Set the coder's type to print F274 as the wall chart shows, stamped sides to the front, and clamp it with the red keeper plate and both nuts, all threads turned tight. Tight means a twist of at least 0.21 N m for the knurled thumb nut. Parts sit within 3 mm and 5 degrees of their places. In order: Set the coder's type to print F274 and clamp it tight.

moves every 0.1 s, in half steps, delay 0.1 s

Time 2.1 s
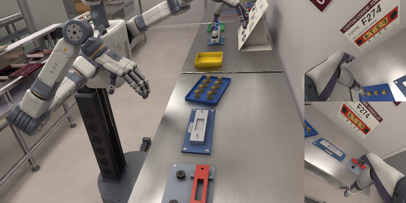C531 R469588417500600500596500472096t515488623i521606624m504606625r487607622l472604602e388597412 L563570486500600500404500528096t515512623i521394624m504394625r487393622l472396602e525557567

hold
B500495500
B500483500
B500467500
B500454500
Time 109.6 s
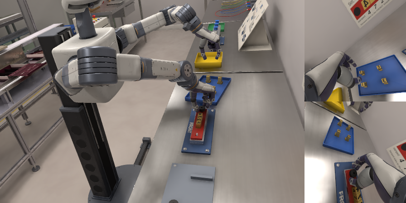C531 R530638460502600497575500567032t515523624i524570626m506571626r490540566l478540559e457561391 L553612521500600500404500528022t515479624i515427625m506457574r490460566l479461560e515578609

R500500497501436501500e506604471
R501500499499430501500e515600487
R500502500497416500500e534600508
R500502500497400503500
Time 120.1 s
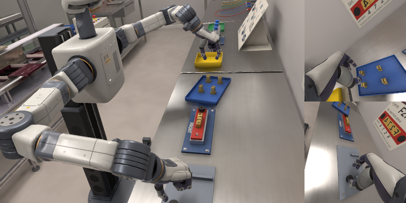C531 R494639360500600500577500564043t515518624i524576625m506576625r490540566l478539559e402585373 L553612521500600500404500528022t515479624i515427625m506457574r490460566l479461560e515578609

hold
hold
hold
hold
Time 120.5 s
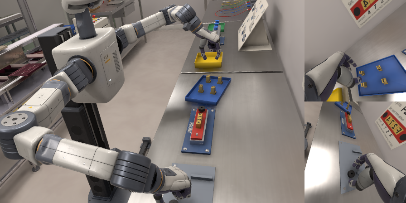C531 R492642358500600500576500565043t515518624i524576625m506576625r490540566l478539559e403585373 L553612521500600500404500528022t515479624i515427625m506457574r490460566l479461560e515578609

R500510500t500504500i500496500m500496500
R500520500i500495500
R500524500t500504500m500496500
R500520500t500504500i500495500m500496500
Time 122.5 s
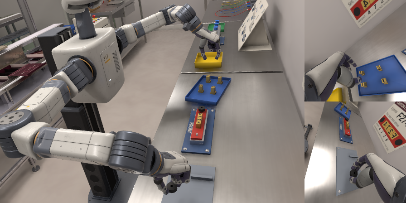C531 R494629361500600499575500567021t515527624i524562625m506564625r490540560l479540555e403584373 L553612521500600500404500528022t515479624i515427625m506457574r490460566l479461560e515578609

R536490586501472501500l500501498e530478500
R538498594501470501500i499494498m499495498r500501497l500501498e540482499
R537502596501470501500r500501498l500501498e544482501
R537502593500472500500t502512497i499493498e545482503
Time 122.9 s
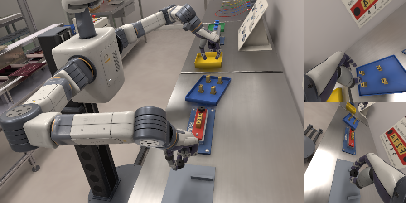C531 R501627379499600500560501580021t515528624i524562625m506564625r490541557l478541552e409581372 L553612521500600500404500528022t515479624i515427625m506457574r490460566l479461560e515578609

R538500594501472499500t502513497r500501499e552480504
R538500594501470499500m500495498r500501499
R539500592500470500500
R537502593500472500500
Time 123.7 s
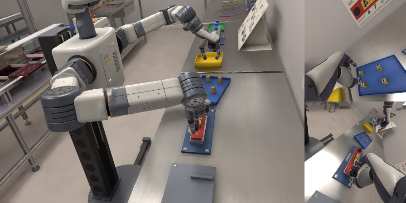C531 R518628419500600499519501598021t515528624i524563625m506564625r490543556l478542551e438572378 L553612521500600500404500528022t515479624i515427625m506457574r490460566l479461560e515578609

R510524526500496500500
R502516509
R501506501501500499500
hold
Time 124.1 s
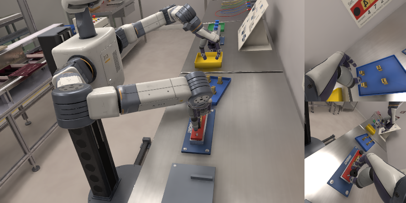C531 R519631423500600500517500599021t515528624i524563625m506564625r490543556l478542551e441573379 L553612521500600500404500528022t515479624i515427625m506457574r490460566l479461560e515578609

hold
R500512497501500501500
R502526496504500502500
R500530497504500502500
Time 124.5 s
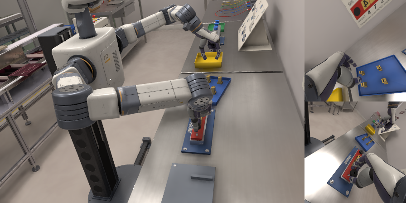C531 R519634423499600501517499599021t515528624i524563625m506564625r490543556l478542551e441575379 L553612521500600500404500528022t515479624i515427625m506457574r490460566l479461560e515578609

R499524499501500501500
R500518500
R500514500
hold
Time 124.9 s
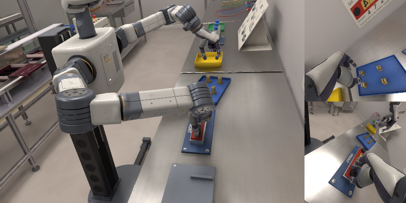C531 R519638422498600502517499598021t515528624i524562625m506564625r490543556l478542551e442577378 L553612521500600500404500528022t515479624i515427625m506457574r490460566l479461560e515578609

Rt500513496i498492497
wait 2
R501502499499544501500e468486491
R501502499499586501500
R500502500500594500500
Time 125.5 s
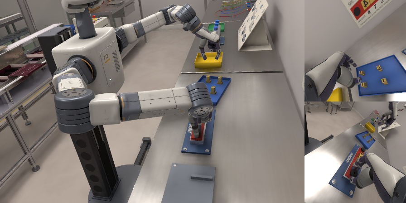C531 R519638422498600501529500596020t515528624i524562625m506564624r490543556l478542551e439576378 L553612521500600500404500528022t515479624i515427625m506457574r490460566l479461560e515578609

R501502499500586500500e451474493
R501502499500578500500
R501502499500570500500
R500502497499566501500e489480502
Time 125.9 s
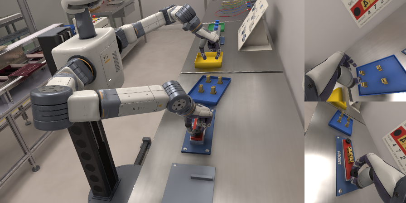C531 R519638423499600502580500560020t514528624i524562625m506564625r490543556l478542551e428570376 L553612521500600500404500528022t515479624i515427625m506457574r490460566l479461560e515578609

R500502497499564501500e497500500
R500504497500570503500e504520496
R500502497499574501500e514532495
R499502496499580501500e530530500
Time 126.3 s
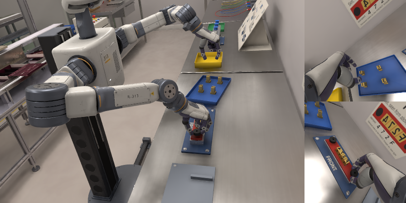C531 R519638423498600502599501515020t513528624i524562625m506564625r490543556l478542551e427570376 L553612521500600500404500528022t515479624i515427625m506457574r490460566l479461560e515578609

R499502496499592501500t503512497i499492498m500494498
R499502496498602504500
R497502497498608504500
R497502497497608503500e598480547
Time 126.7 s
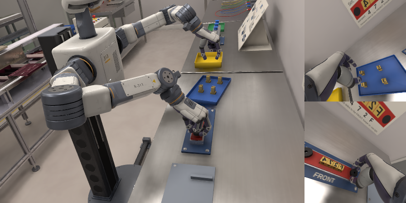C531 R519638422499600503582502443020t515528624i524563625m506564625r490543556l478542551e442571380 L553612521500600500404500528022t515479624i515427625m506457574r490460566l479461560e515578609

R499502499497610503500e599474557
R496502498498608504500e590478559
R496502498498608504500
R496502498498608504500e566492553
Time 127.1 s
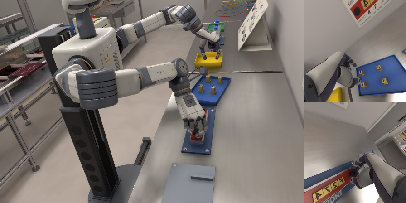C531 R519638422499600502516502401020t516528624i524563625m506563624r490543556l478542551e461567391 L553612521500600500404500528022t515479624i515427625m506457574r490460566l479461560e515578609

R496504501498610504500e557476559
R496502501498604504500e545470554
R496502501500580503500e529478539
R497502500501556501500
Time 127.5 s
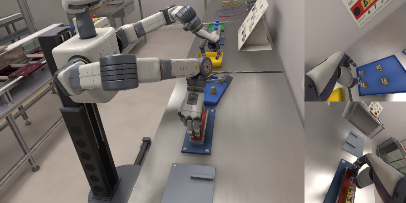C531 R519638422499600501449501414020t516528624i524563625m506563624r490543556l478542551e469563400 L553612521500600500404500528022t515479624i515427625m506457574r490460566l479461560e515578609

R496502501501544501500t499513497m500497499e514472531
R496504501501542501500e518434559
R497502503500540500500e517426573
R497500503500526500500e509458546
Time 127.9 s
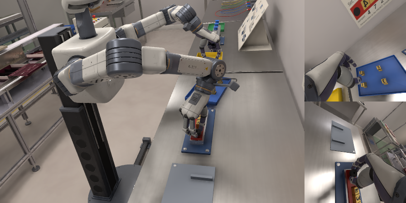C531 R519638422498600501421500439020t515527624i524562625m506562624r490543556l478542551e473556408 L553612521500600501404500528022t515479624i515427625m506457574r490460566l479461560e515578609

hold
R497502500
hold
Rt500511497i499495498m500498499
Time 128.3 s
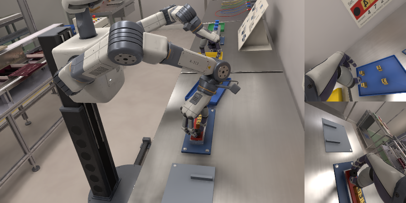C531 R519638422499600501414499449020t515527624i524562625m506563624r490543556l478542551e474550414 L553612521500600500404500528022t515479624i515427625m506457574r490460566l479461560e515578609

Rt500504500i500498500m500499500
Rt500499500i500501500m500501500
Rt500497500i500503500m500503500
Rt500496500i500505500m500505500
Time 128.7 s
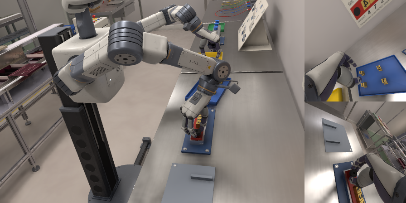C531 R519638422498600501414499449023t515525625i525563625m506563625r490543556l478542551e474550414 L553612521500600500404500528022t515479624i515427625m506457574r490460566l479461560e515578609

hold
Rt500498500i500504500m500503500r500500501
Rt500501500i499503500m500502500r500497503l500500503
Rt500501500i499503500r500498506l500499503
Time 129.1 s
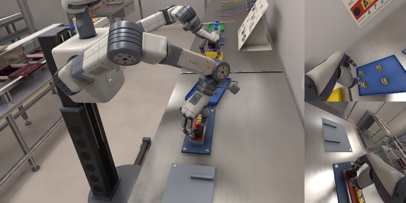C531 R519638422498600502414499448031t515522624i525568625m506568625r490542556l478542551e474551414 L553612521500600500404500528022t515479624i515427625m506457574r490460566l479461560e515578609

Rm500502501r500499504l501498506
Rr500500503l501499503
Rr500500502l500500503
R500500500500494500500r500500502l500500502
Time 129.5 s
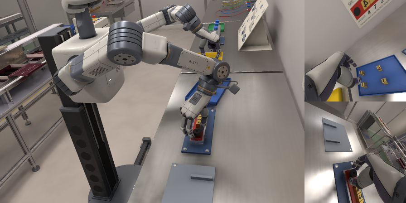C531 R519638422498600502415500448032t515523625i524570626m506570626r490540562l478540557e474551414 L553612521500600500404500528022t515479624i515427625m506457574r490460566l479461560e515578609

R500500500501456499500r500500502e490500485
R500500500501416499500r500500502e475502466
R499500501501398499500r500500502l500500501e465510448
R499500501501394499500r500500502e460518440
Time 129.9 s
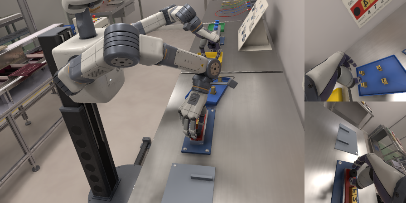C531 R519638422498600502451501413032t515523625i524570626m506570626r490540564l478540558e470551408 L553612521500600500404500528022t515479624i515427625m506457574r490460566l479461560e515578609

R500500500502396496500e450524432
R501500499502394496500l501499501e439532426
R500500500500394497500e432540424
R499498499500394497500
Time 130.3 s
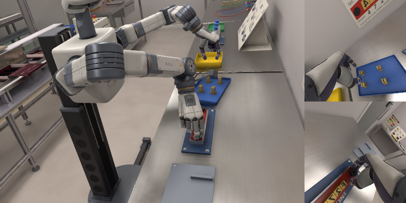C531 R519638422498600502527502404032t515523625i524570626m506570626r490540566l479539560e458558393 L553612521500600500404500528022t515479624i515427625m506457574r490460566l479461560e515578609

R499498499503394497500
R500500500503396497500e405550435
R499502499501396499500
R499502496501396499500
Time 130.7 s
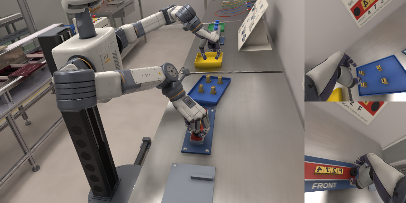C531 R519638423498600502582503443032t515523625i524570626m506570626r490540566l479539560e443564382 L553612521500600500404500528022t515479624i515427625m506457574r490460566l479461560e515578609

R500500497503406497500
R501500499503416497500
R501500499504422499500e464512489
R501500499504426499500
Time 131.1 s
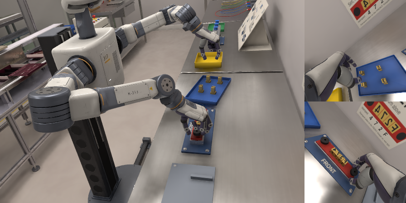C531 R518638422498600501600502507032t515523625i524570626m506570626r490540566l479539560e428572375 L553612521500600500404500528022t515479624i515427625m506457574r490460566l479461560e515578609

R503498497503430497500e492526494
R503500497503428497500e505544493
R501500499501422499500e517556495
R501502499501420499500e530552500
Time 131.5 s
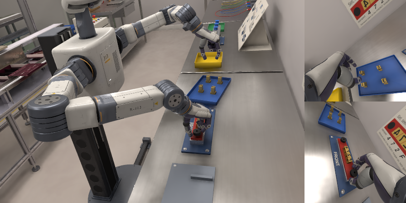C531 R519638422498600501577500563033t515523625i524570626m506571626r490540566l479539560e427580374 L553612521500600500404500528022t515479624i515427625m506457574r490460566l479461560e515578609

R500502500501412499500
R500500500501400499500
R501500501501392499500
R503500500501392499500
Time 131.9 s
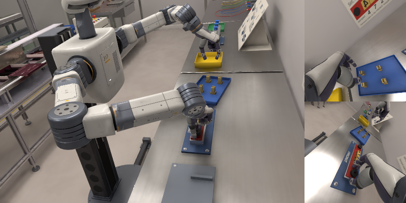C531 R519638422499600501528499596033t515523625i524570626m506571626r490540566l479539560e436585376 L553612521500600500404500528022t515479624i515427625m506457574r490460566l479461560e515578609

R503500500501392499500e594502542
R501500501501394499500e591488548
R500500500499392499500
R501498499499394499500e576490553
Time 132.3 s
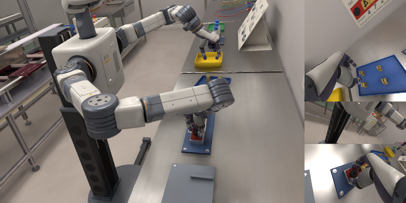C531 R519638422499600503443497582033t515523625i524570626m506571626r490540566l479539560e459586386 L553612521500600500404500528022t515479624i515427625m506457574r490460566l479461560e515578609

R503500500499394499500e565476552
R503500500499394499500e554450551
R501500499496392498500e544438549
R499496499496394498500e529446539
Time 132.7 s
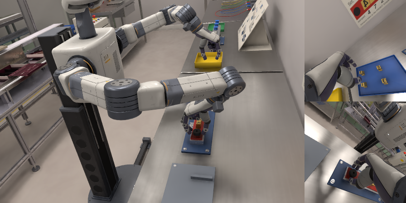C531 R519638423499600504404498528033t515523625i524570626m506571626r490540566l479539560e468581394 L553612521500600500404500528022t515479624i515427625m506457574r490460566l479461560e515578609

R499496499497424500500
R500500497497466500500
R502502496499492499500
hold
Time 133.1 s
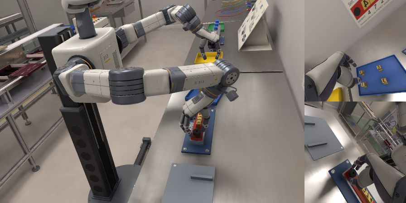C531 R519638422498600502401499483033t515523625i524570626m506571626r490540566l479539560e472575399 L553612521500600500404500528022t515479624i515427625m506457574r490460566l479461560e515578609

Rt500503500i500497500m500497500
Rt500506500i500495500m500494500
Ri500495500
Rt500505500i500494500m500494500
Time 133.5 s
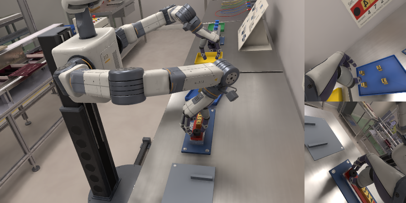C531 R519638422499600502401499484025t515527625i524566626m506566626r490540566l479539560e472574399 L553612521500600500404500528022t515479624i515427625m506457574r490460566l479461560e515578609

R500500500t500500499i500494500m500494500
Ri500494500m500499500
Rt500506498i500498499m500498498
Rt501513497i499497498m500496497r500500498l500500498
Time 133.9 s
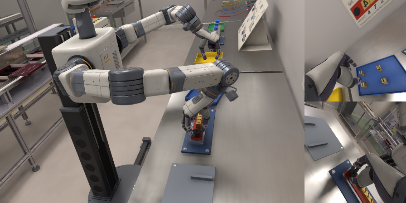C531 R519637422499600502401499484023t515525624i524563626m506563626r490540566l479539560e472574399 L553612521500600500404500528022t515479624i515427625m506457574r490460566l479461560e515578609

Rt501515497i499496498m500495498r500500497
Rt501512498l501500497
R500498500500502500500r500500497
R499500499500532500500m500494498r500500497l501501497
